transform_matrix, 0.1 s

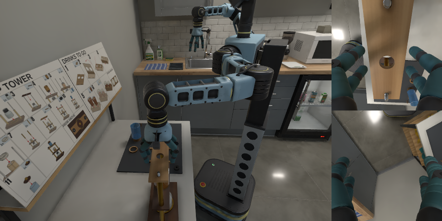R 378 -160 478, 0 0 -100, 0 100 0, 112, tips 19 -66 131, 19 66 131, -19 66 131, -19 -66 131. L 118 685 299, -1 0 -100, 85 53 0, 67, tips 19 42 131, 19 -41 131, -19 -42 131, -19 41 131. Base. Camera -142 1022 719, 49 -71 -50, -84 -55 -3
right matrix: -1.000 0.000 -0.003 0.378 0.000 1.000 -0.001 -0.160 0.003 -0.001 -1.000 0.478; gripper: 0.112; thumb: 0.019 -0.066 0.131; index: 0.019 0.066 0.131; middle: -0.019 0.066 0.131; ring: -0.019 -0.066 0.131
left matrix: -0.527 0.850 -0.007 0.118 0.850 0.527 0.005 0.685 0.008 -0.003 -1.000 0.299; gripper: 0.067; thumb: 0.019 0.042 0.131; index: 0.019 -0.041 0.131; middle: -0.019 -0.042 0.131; ring: -0.019 0.041 0.131
base: 0.000 0.000 0.000

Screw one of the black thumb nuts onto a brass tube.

right matrix: -1.000 0.000 -0.002 0.378 0.000 1.000 0.000 -0.160 0.002 0.000 -1.000 0.478
left matrix: -0.527 0.850 -0.007 0.118 0.850 0.527 0.005 0.685 0.008 -0.003 -1.000 0.301; gripper: 0.068; thumb: 0.019 0.043 0.131; index: 0.019 -0.043 0.131; middle: -0.019 -0.043 0.131; ring: -0.019 0.042 0.131
